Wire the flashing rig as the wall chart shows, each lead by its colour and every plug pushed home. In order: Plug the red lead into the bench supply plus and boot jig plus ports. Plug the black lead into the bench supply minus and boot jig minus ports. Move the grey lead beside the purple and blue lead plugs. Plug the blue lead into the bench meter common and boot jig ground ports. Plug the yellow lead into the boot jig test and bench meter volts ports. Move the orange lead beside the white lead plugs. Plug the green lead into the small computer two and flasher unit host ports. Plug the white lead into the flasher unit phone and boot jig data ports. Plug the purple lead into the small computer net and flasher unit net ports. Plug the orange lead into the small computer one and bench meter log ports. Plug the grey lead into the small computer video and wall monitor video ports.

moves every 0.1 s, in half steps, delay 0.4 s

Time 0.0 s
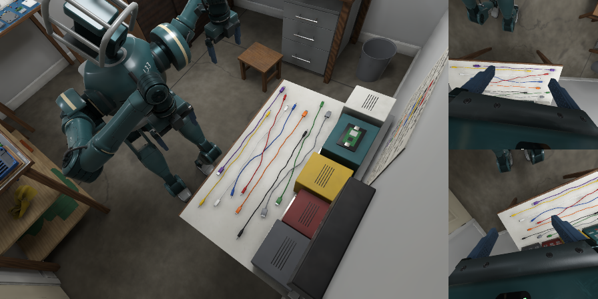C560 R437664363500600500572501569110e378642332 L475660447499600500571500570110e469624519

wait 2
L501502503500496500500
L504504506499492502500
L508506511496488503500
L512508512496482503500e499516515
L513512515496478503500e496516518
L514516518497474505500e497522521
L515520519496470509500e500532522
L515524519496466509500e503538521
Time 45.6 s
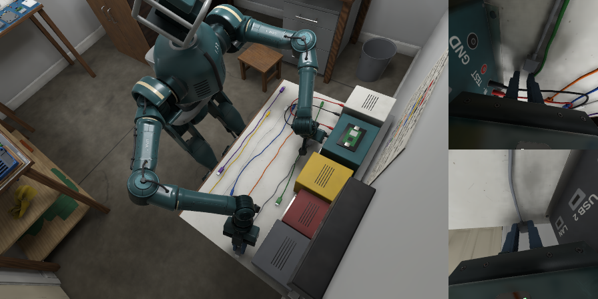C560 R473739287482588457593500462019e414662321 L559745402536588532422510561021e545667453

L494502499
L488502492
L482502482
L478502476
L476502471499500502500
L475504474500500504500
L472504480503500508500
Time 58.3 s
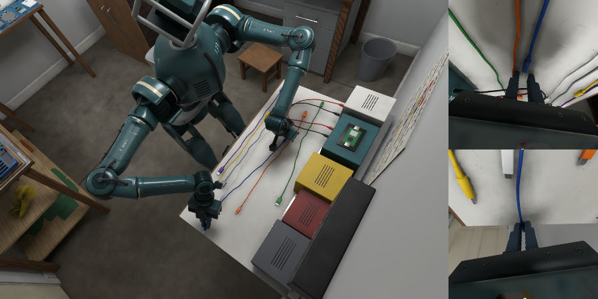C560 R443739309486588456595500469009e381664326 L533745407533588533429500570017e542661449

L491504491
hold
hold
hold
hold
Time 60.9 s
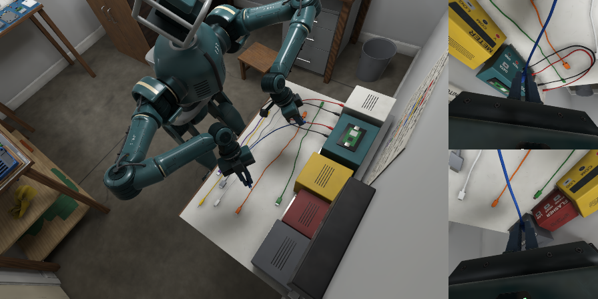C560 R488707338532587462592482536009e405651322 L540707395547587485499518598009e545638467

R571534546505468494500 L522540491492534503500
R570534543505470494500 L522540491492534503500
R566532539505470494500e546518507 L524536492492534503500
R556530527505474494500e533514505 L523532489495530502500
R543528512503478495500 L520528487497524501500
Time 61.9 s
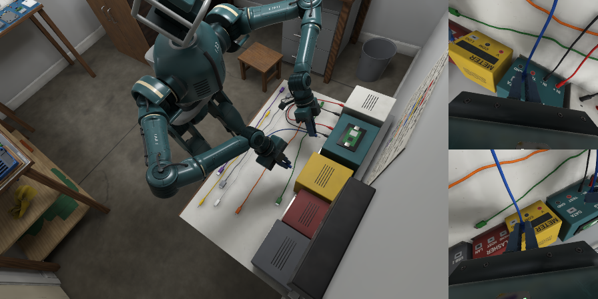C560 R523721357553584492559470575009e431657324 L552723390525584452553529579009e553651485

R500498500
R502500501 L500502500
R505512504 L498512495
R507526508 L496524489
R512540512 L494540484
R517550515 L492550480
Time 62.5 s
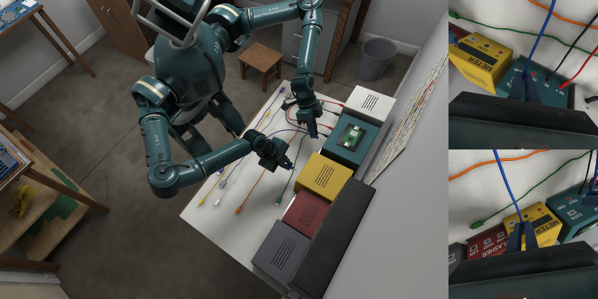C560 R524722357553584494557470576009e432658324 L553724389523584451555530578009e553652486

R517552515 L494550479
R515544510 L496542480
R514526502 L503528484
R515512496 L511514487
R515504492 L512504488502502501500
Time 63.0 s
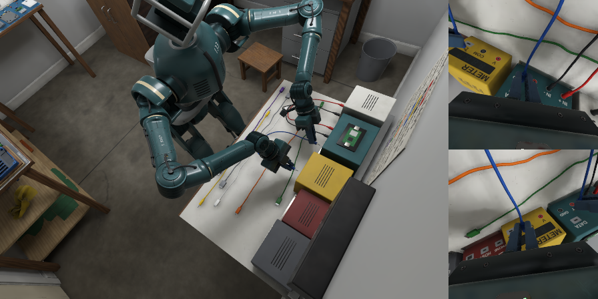C560 R527730359553584493557470576009e436663325 L552732386523584451555530578009e553657481

R513502491 L512500490
R510500494 L511500492500500500500
R507498495 L507500495
R506498496 L506500496
hold
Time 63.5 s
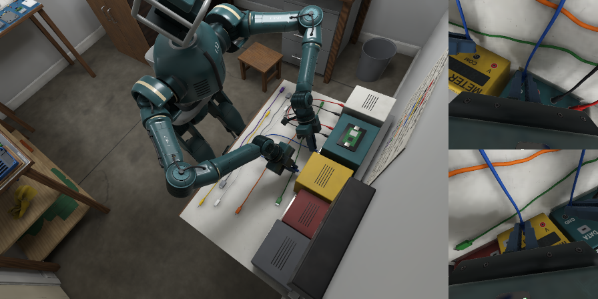C560 R531736360553584493557470576009e440666327 L553738382523584452556529578009e553661476

R504498497501502498500
hold
hold
R507498495 L507500495
R512498490 L511500492
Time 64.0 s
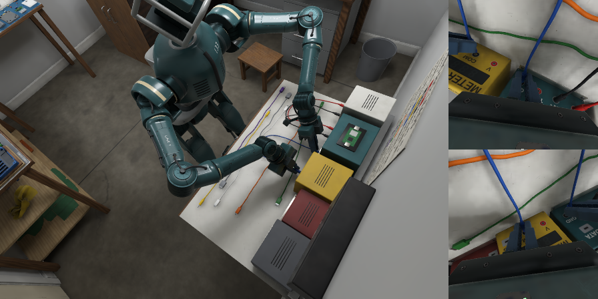C560 R532737359553585494557470576009e441667327 L554738381523585452556529578009e553661475

R515498487 L516500490
R518498486 L520500485
R518498486 L520500485
hold
R508498493 L511500492
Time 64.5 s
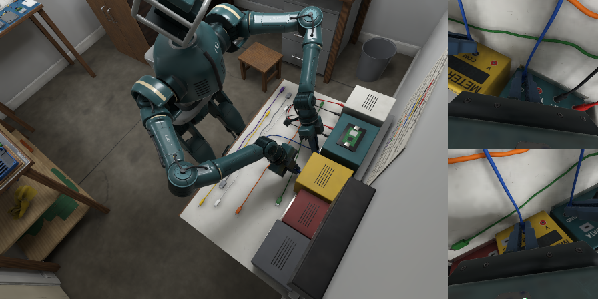C560 R533737359553585494558469576009e441667328 L555738381522585452556529578009e553661475

R504498497 L506500496
R500498500 L503500499
R497498501 L500500500
R497498501498500499500 L500500500
hold
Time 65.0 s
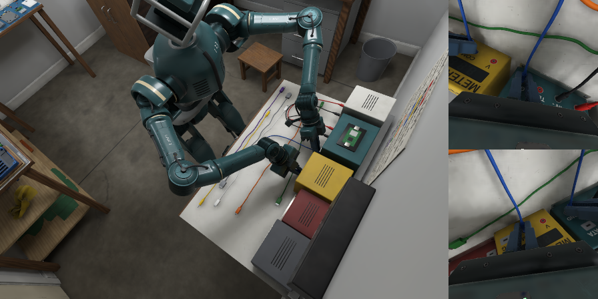C560 R534737358552585494558470576009e442667328 L556738380522585452556529578009e552661474

hold
R497498501500500500514 L500500500500500500515
R497498501500500500510 L500500500500500500510
hold
hold
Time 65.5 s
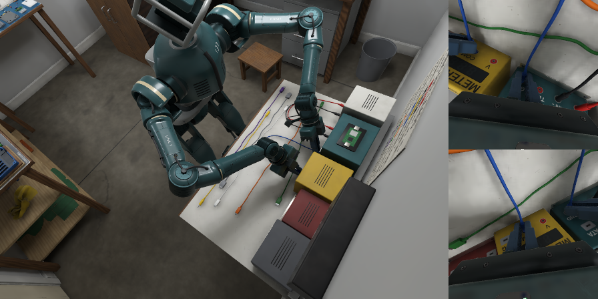C560 R534737358553584493557470576009e442667328 L556738380523585452556529578009e553661475

R498496499 L499496502
R496490500 L497488505
R487476498e490482493 L497474512e500476513
R477460498500502500500e479470492 L494458522501498498500
R461448494499508502500 L489446532501492498500
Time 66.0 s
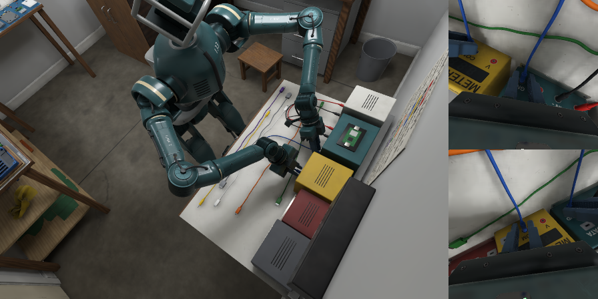C560 R533736358553584493557470576019e442667328 L556738380523585452556529578019e553661475

R444444491496516503500 L482440542503484499500
R434448486496524503500 L476444550505476498500
R426458482496530505500 L472452553506470496500
R421468480495534506500 L470462552508466497481
R419476479495536506500 L470474552508464497500
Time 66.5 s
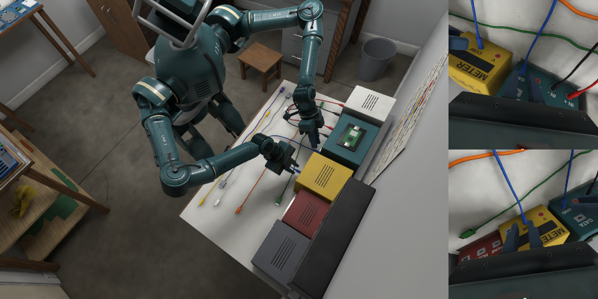C560 R528728357553584492559470575019e437661326 L554730384524584452554529579019e553655479

R420486477497536507500 L469484554508464497500
R422494478496536509500 L469494554507464499500
R419500479496536509500 L469500554509464500500
R419502479496536509500e468492498 L472502553509464500500e493484479
R420502477498536508500e464494496 L470504552509464500500
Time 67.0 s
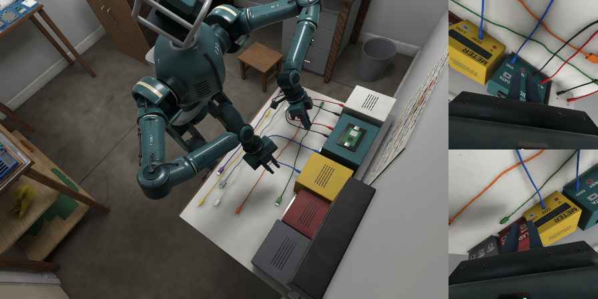C560 R508718353545585475578475557019e425655323 L547718398538586465531523592006e552646483

R420502477498536508500e463498498 L469506554509464500500
R422504478498536508500 L471510555509464500500
R422506478497536510500 L471512555508464502500
R425508475499536511500 L470516552507464503500
R432514471500534509500 L470520552507464503500
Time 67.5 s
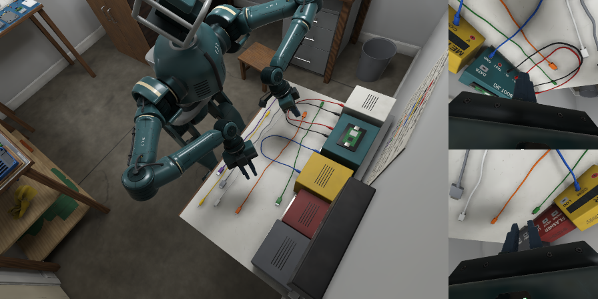C560 R487717347529587460594482529019e415654322 L539717412547587486499517599000e550642480

R432518471500534509500 L470524552507464503500
R430520470500536509500 L470524552507464503500
R428524474501536507500 L470526552507464503500
R425528475501536507500 L470526552507464503500
R425532479503534508500 L471526550506466505500
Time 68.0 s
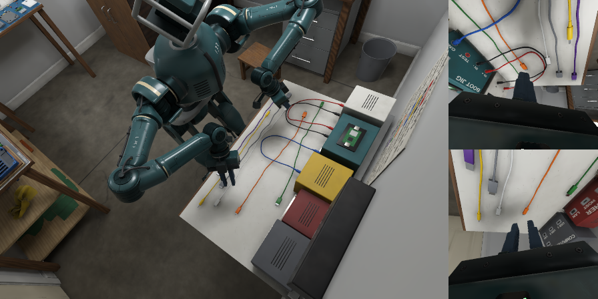C560 R467719340508588453599490497019e404656321 L530720427547588508466510594000e550644476

R430538484503534508500 L476530546506466505500
R442542492502532505500 L481538535505466504500
R456546499501530503500 L488544521503470504500
R471544504502524501500 L495542511501476503500
R484534506500516500500e508502497 L498532504500484500500e501516494
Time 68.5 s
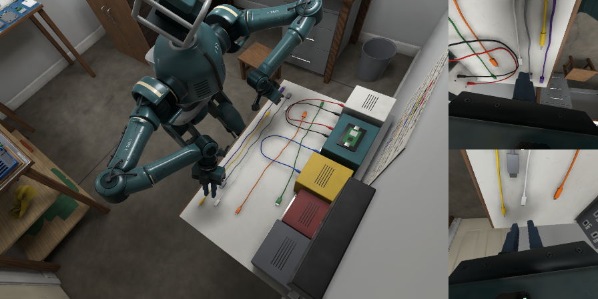C560 R447726333486588455594497465019e390661323 L522727441538588527437503578000e551649474

R493518505500508500500 L500518500500492500500
L501506498
hold
R500500500
hold
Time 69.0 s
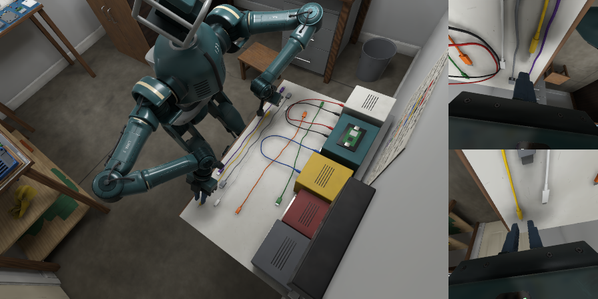C560 R436737333474588461583500444019e386665324 L519737446528588538420500560000e552657474

R501504503 L499504497
R502510505 L495512496
R504518506 L495520493500498500500
R502526505 L495526493
R503526504 L497526496
R501522503 L499522497
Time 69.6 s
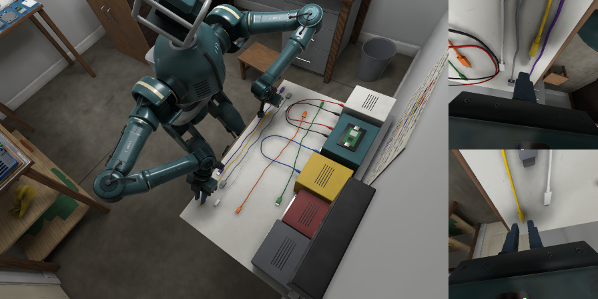C560 R436738334474589462582500443019e387665324 L519739446528588538420500559000e552657473

R500514500 L498514499
R500508500 L500506500
L500502500500500500517
L498502499
L496502500
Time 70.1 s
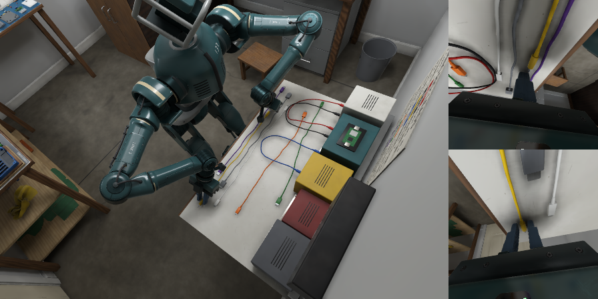C560 R437744335473588462582500443019e390666323 L518745445527588538419500559000e552662470

R500504500500500500500 L492502503
L488502501
L486502493
L481502484
L476502475
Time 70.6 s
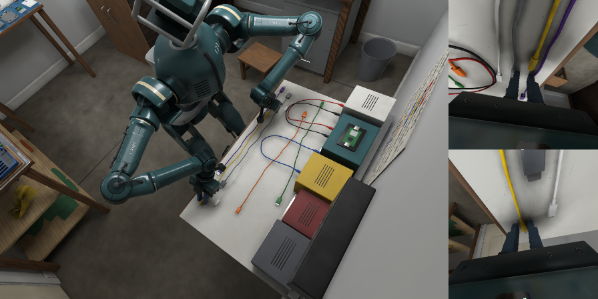C560 R437744335473588461582500443019e391666323 L518745444528588538419500559016e551662469

L475502468
L477502469
L480504473
L484504477
L490504484
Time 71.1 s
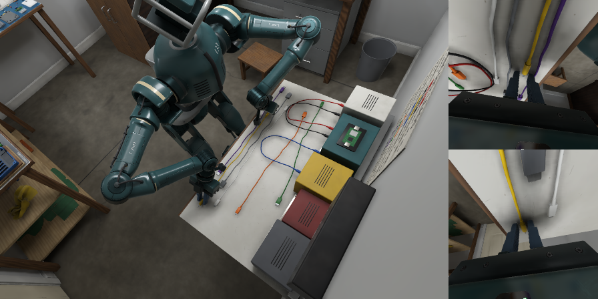C560 R437744335473588461582500443019e391667323 L514745442528588539419500559017e550663465

R500504500500500500481 L494504490496500503483
hold
hold
L502504496
hold
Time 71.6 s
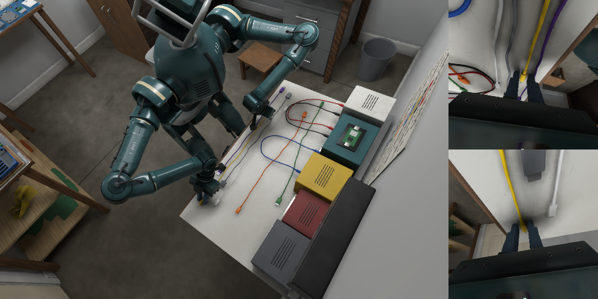C560 R437744335473588461582500443019e391667323 L511745437528588539419500559017e547665458

hold
L503504499498500499500
R501504498501500498500
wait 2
R503494499 L502496496
R504484500 L502484496
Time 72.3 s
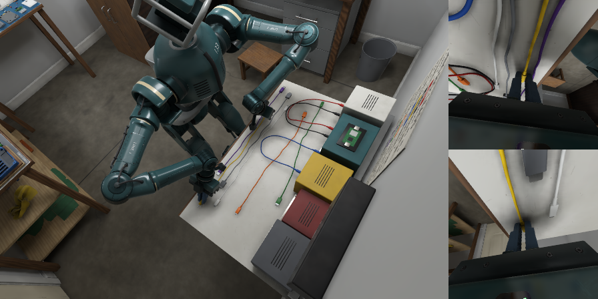C560 R437744335473588461582500443009e391667323 L510745436528588538419500559009e547665459

R510464503500496500500 L504464495498504499500
R519446507498492499500 L510446494498508499500
R538434509499486497500 L517434488499516497500
R554430513497478496500 L524428483498522495500
R563428517497474496500 L528424478498526495500
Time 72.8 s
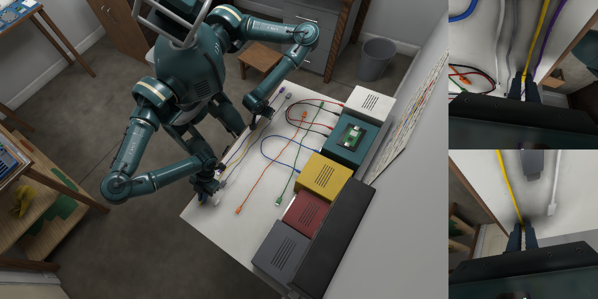C560 R437743335473588461582500443009e391666323 L510744436528588538419500559009e547664459

R568426520498472495500e551458496 L532422475497530496500
R568426524498468495500 L535424475495532496500e497442530
R567430528496466494500 L537428474494532495500e491430531
R567442530497466492500 L536438471494534495500e489432532
R569456531499466493500 L536452471495536496500e494454535
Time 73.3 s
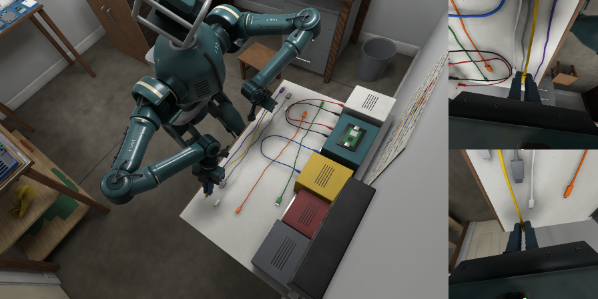C560 R448725338482588456590497456009e397661322 L515726432535588531430503571009e548652462

R572474530499466493500 L539472470495536496500
R575488529500466491500 L540486468493534497500
R575498529502464492500 L540496468493534497500
R575500528502464492500 L540500468492536498500
R575500529502464492500 L539500470492536498500
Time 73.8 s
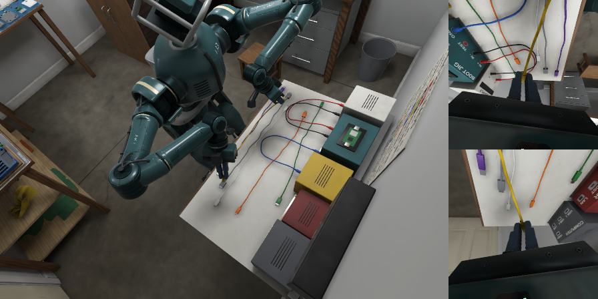C560 R466709345501588452598491485009e411649322 L525709424546588514455509589009e546636471

R575500528502464492500 L539500470492536498500e515524543
R575502528502464492500 L539502470492536498500
R577508529502464492500 L540508468492536498500
R577518529503466490500 L540520468491536500500
R575528528504466491500 L538530467493536501500
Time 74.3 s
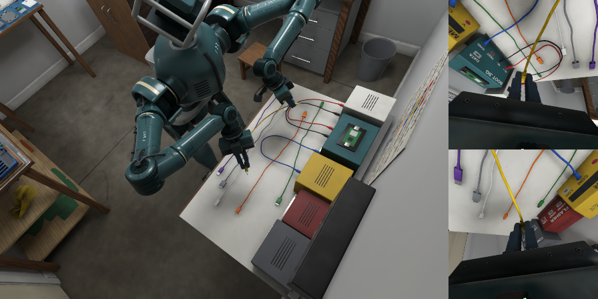C560 R487707353522587457597484518009e423648324 L536707416548587493487516598009e549638480

R575534528505464494500 L540536468493536501500
R575534528505464494500e532522507 L539538470493536501500
R574532527503464493500e531518509 L539536470492536503500
R571530523503466493500 L536532471494534504500
R560528514504470495500 L533528474495530502500
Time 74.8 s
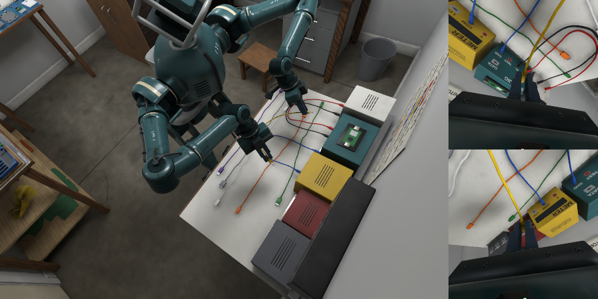C560 R507711361541586469585477547009e433652326 L546711408542586471520522595009e552646491

R547524505504474497500 L528526478496526500500
R528518498501482498500 L520520485497520501500
R513514495501490498500 L512512490500512500500
L504506495
R501502498500498500500
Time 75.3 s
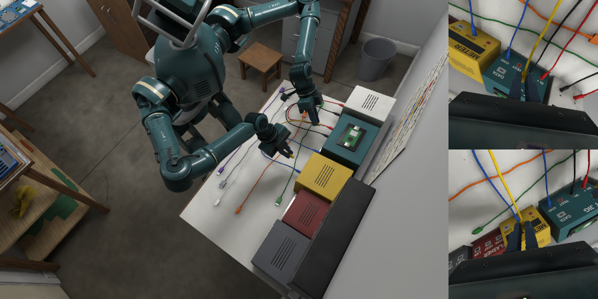C560 R527719367552585487565471570009e441657328 L556720400529585455548528583009e553654496

hold
hold
R503512504 L497512496
R507526508 L495524491499500502500
R514542511 L492542485e502514477
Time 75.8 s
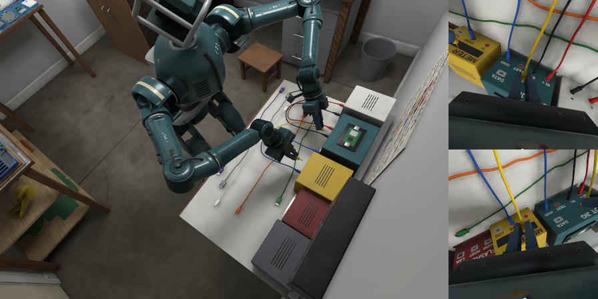C560 R531722367554584493557470576009e442659328 L559724398524584452556529578009e554656496

R518550513 L491552482
R518550513 L492552480
R517544511502500501500 L496542480
R516528503 L502526483
R514512494 L509512486
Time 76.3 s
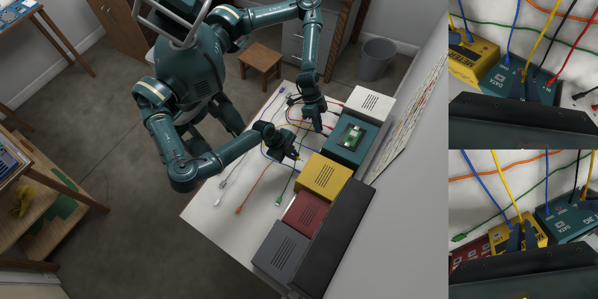C560 R532727368554584493557470576009e444662329 L558729396523584451556529578009e554658493

R513504491 L514504489
R513502491 L512502490
R510500494 L508500493
R507500495 L507500495
R507500495 L506500496500500500500
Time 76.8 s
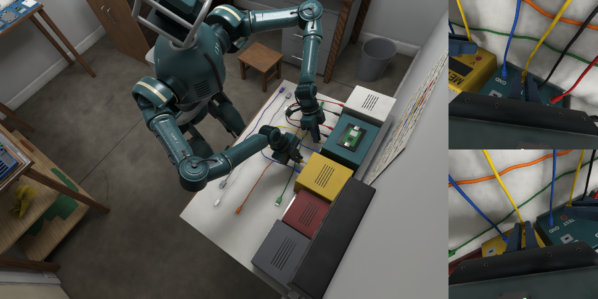C560 R537736370553584493557470576009e449668332 L558738392523584451556529578009e554663487

hold
hold
hold
R506500496 L509500495
R511500492 L512500493
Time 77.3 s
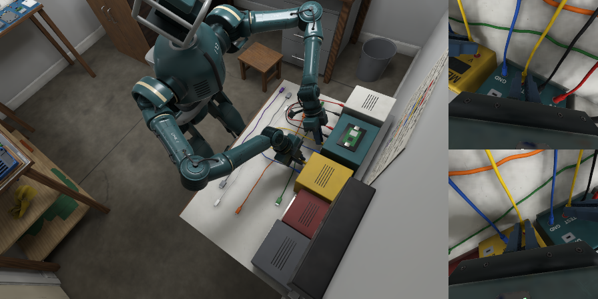C560 R539737368553585494557470576009e450668332 L560738390523584451556529578009e554663486

R516500490 L516500490
R520500487 L520500487
R520500487 L520500487
hold
R510500494 L509500495
R506500496 L504500497
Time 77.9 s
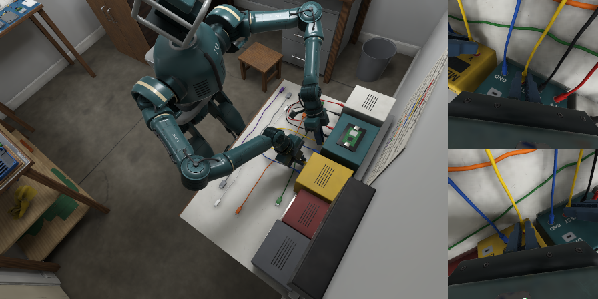C560 R540737368552585494558470576009e451668333 L561738389523585452556529578009e554663485

R503500499 L500500500
R500500500 L498500504
hold
R500500500
hold
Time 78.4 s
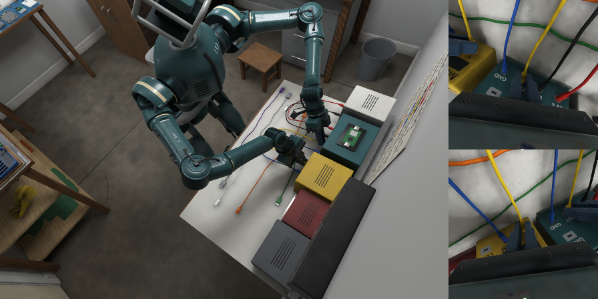C560 R540737367552585494557470576009e451668333 L562738389522585452556529578009e554663484

hold
R500500500498500499514 L496500503500500500514
R499498502500500500510 L496500503500500500510
R499500502500500500500
R500500500
R498496499 L501496503
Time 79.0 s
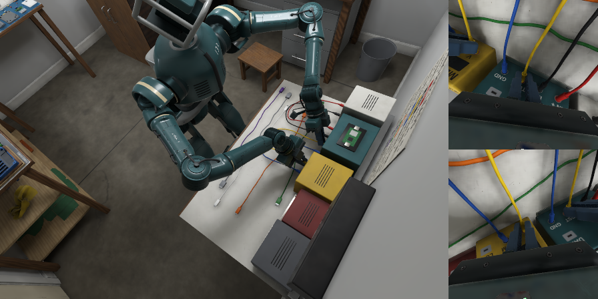C560 R541737367553584494557470576009e451668332 L562739389523584451556530577009e554663485

R494488499 L499488506
R487472498 L498472513
R478454496500504500500e481466489 L496454522502498501500e499488515
R467444495499510502500 L493442532503490499500e498462528
R461446492496518503500 L492440539504480497500
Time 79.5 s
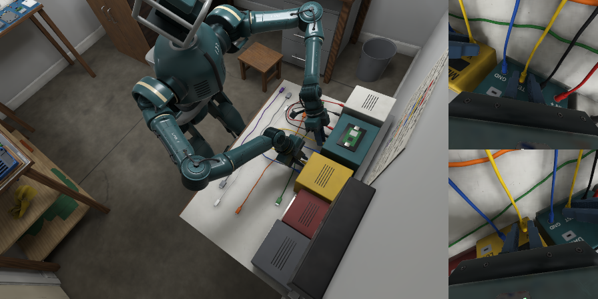C560 R540736367553584493557470576019e450668332 L562738389523584451556530577019e554663485

R462452491496528505500 L494446539504472497500
R464458487496534505500 L495452538505466498500
R464468487495536506500 L497462539508462497505
R465480485495536506500 L497474539508462497500
R464488487497538507500 L497486539507462499500
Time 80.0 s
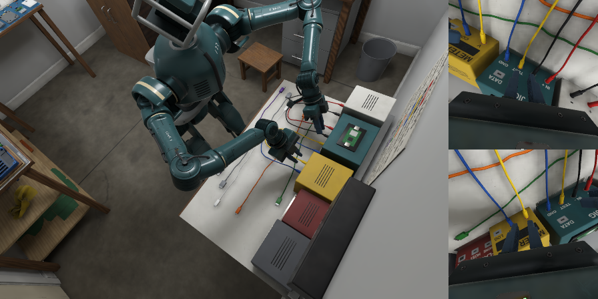C560 R532724366552585487565472571019e446660330 L560725397529585455548527583019e554656492

R464496487497538507500 L497494539507462499500
R464500487497536507500 L496500536509462500500
R465500485497536507500 L496502536509462500500
R465500485498538508500 L498502537508462502500
R464500487498538508500 L497502539508462502500e497486488
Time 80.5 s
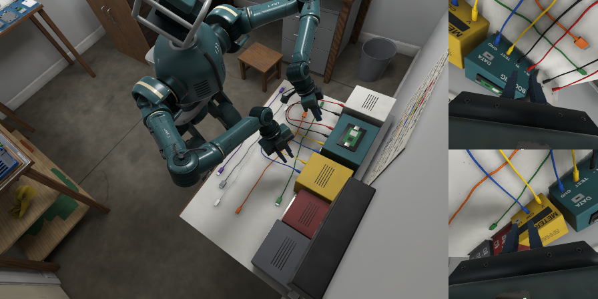C560 R523717362539586468586478545019e446655331 L559717407543586473517522596024e553650493

R464500487498538508500 L497500539508462502500e497488488
R464500487500536509500 L497500539508462502500
R466500488500536509500 L495502538507464503500
R464502487500538509500 L495502538507464503500
R464502487501538507500 L498500537507462503500
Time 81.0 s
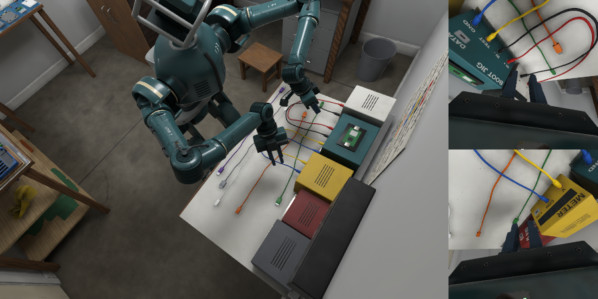C560 R513717359520587455598485514019e449654332 L558717417548587496482514597024e552648489

R464502487501536507500 L498500537507462503500
R465502485501536507500e497488501 L497500539507462503500
R463506484503538508500e496476503 L497500539506462505500
R464508487503536508500e494486499 L498500537505462504500
R466510488503534508500e491496496 L497500534505464504500
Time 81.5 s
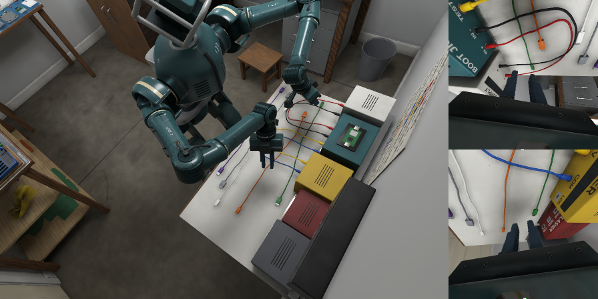C560 R503717355497588453597492479019e449654333 L557717427543588518449508586024e552647487

R471508491502528505500e491494496 L497500530505472504500
R481504493503520504500e494486499 L498500521503480504500
R491502496502512501500e497488501 L499500511502488501500
R496502498 L500500504502496501500
L500500500
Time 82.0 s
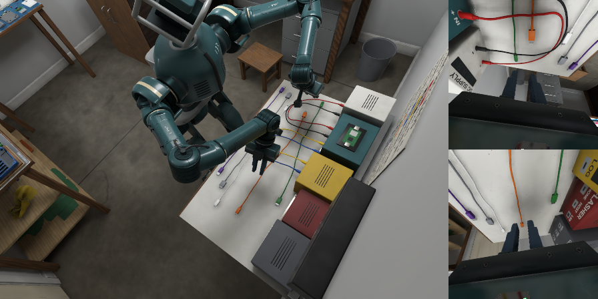C560 R494719352477588459586499449019e448651332 L556717437531588535423501564024e552648489

hold
hold
B500498500
B500493500
B500486501
B499480501
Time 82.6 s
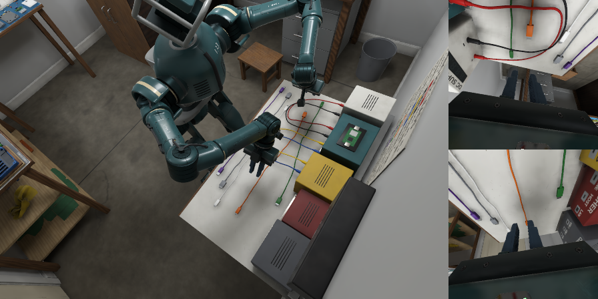C560 R492719351473588462582500443019e447649332 L556717439527588538419500558024e553648490

B499474501
B499469501
B499467501
B499466501
B499467502
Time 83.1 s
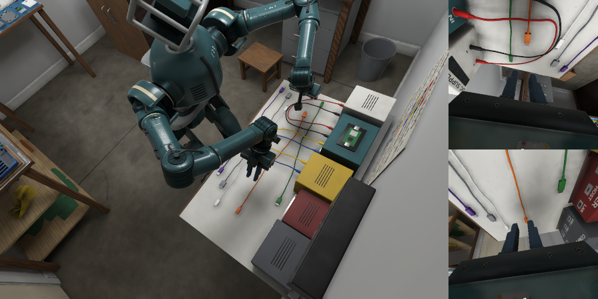C560 R488719346473588462582500443019e444649328 L552717434527588538419500558024e549648486

B499470502
B499474501
B499480501
B499486501
B499493500
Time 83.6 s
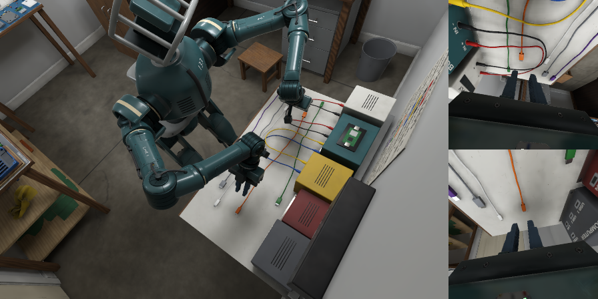C560 R478720332474588461582500443019e434650314 L541717421527588538418500558024e538648473

hold
hold
hold
hold
hold
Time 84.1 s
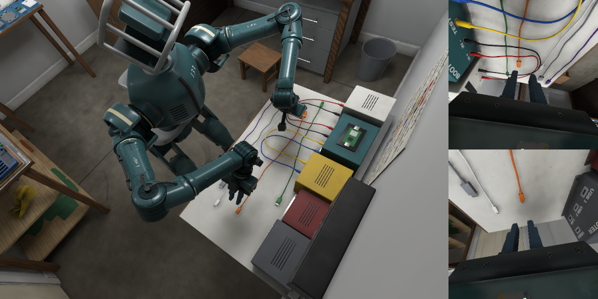C560 R473720326474588461582500443019e428650307 L536717415527588539418500558024e532648465

R501510498 L501500498
R500524496 L503500495
R501544494 L503502493
R501558494500502500500 L503502490500502500500
R500562496 L503502493
R500556496 L503500495
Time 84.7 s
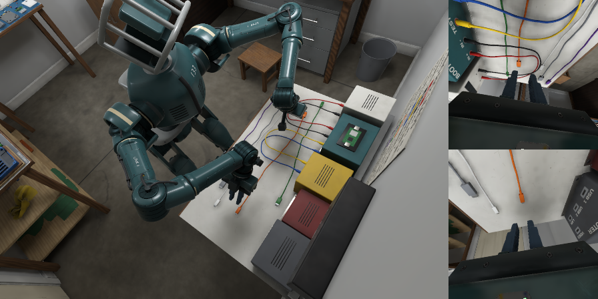C560 R473720326474588461582500443019e428650307 L536717415527588538418500558024e532648465

R501540498
R500524500500500500500
R500512500
hold
hold
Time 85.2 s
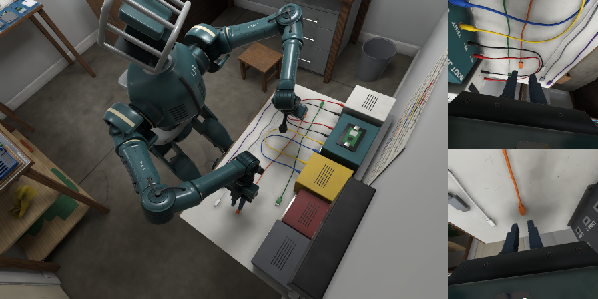C560 R473734324473588462582500443019e430657307 L537717413527588538419500558024e532649464

hold
R502506501
R502516501
R502524501
R502528501500502500500
R502522501
